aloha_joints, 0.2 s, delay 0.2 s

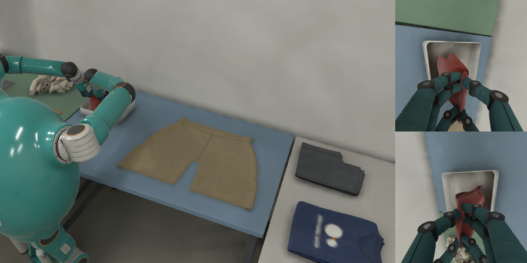R joints 104 12 -90 66 -117 57 76, 597 153 945, 58 19 -79, -78 -15 -61, 0, tips 0 -7 146, 12 8 146, -12 6 148. L joints 71 64 -62 107 -131 70 73, 586 235 941, 61 2 -80, 79 14 60, 0, tips 0 10 144, 12 -7 145, -12 -3 146. Torso joints 478. Base. Camera -746 -1059 2093, 71 36 -60, 51 -85 9
[1.232, 1.109, -1.081, 1.867, -2.291, 1.221, 1.277, 0.00, 0.000, 0.010, 0.144, 0.012, -0.007, 0.145, -0.012, -0.003, 0.146, 1.815, 0.217, -1.573, 1.150, -2.037, 0.997, 1.325, 0.00, 0.000, -0.007, 0.146, 0.012, 0.008, 0.146, -0.012, 0.006, 0.148, 0.478, 0.000, 0.000, 0.000]

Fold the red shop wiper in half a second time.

[1.198, 1.137, -1.077, 1.970, -2.335, 1.253, 1.344, 0.00, 0.000, 0.000, 0.139, 0.012, 0.000, 0.142, -0.012, 0.005, 0.142, 1.817, 0.261, -1.589, 1.297, -2.107, 1.028, 1.441, 0.00, 0.000, 0.007, 0.138, 0.012, 0.000, 0.142, -0.012, -0.007, 0.141, 0.478, 0.000, 0.000, 0.000]
